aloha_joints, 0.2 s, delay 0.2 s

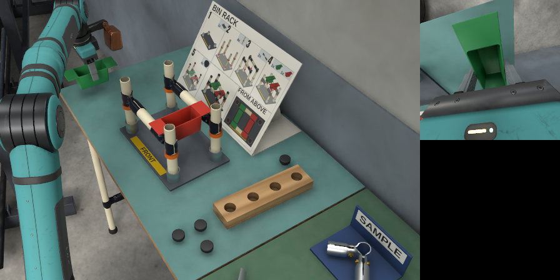R joints -25 26 74 -5 77 64, 852 353 878, 8 -6 -100, 61 79 0, 56. Camera -215 -468 1798, 68 26 -69, 35 -94 0
[-0.442, 0.455, 1.284, -0.089, 1.348, 1.118, 0.50]

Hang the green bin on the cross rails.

[-0.398, 0.383, 1.216, -0.085, 1.486, 1.058, 0.48]
